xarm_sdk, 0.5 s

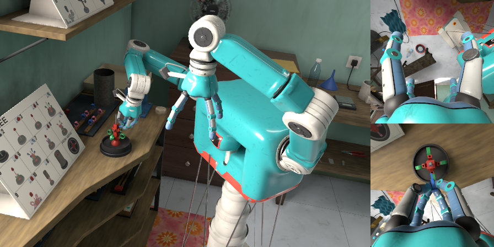R 372 -313 948, 12 -28 -95, -93 30 -20, 1, tips 0 -5 123, 9 0 123, 0 9 124, -6 0 123. L 413 204 1260, 0 0 -100, 0 -100 0, 126, tips 0 73 123, 73 0 123, 0 -73 123, -73 0 123. Base. Camera 864 817 1679, -49 -72 -49, -85 51 10
right.set_servo_cartesian([372.1, -312.7, 948.0, -168.1, -13.1, -110.6])
right.set_gripper_position(5)
right.move_thumb(0.0, -4.9, 123.2)
right.move_index(9.4, 0.0, 122.9)
right.move_middle(0.0, 9.2, 123.9)
right.move_ring(-6.3, 0.0, 122.6)
left.set_servo_cartesian([412.9, 203.7, 1260.2, 179.8, 0.2, -0.1])
left.set_gripper_position(850)
left.move_thumb(0.0, 72.7, 123.1)
left.move_index(72.8, 0.0, 123.1)
left.move_middle(0.0, -72.8, 123.1)
left.move_ring(-72.8, 0.0, 123.1)
base.move(0.0, 0.0, 0.0)

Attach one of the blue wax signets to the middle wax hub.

right.set_servo_cartesian([370.9, -312.3, 942.2, -171.7, -11.8, -110.9])
right.set_gripper_position(0)
right.move_thumb(0.0, 0.0, 120.5)
right.move_index(2.5, 0.0, 120.0)
right.move_middle(0.0, 2.0, 120.5)
right.move_ring(-1.3, 0.0, 120.0)
left.set_servo_cartesian([412.8, 203.8, 1260.2, 179.8, 0.2, -0.1])
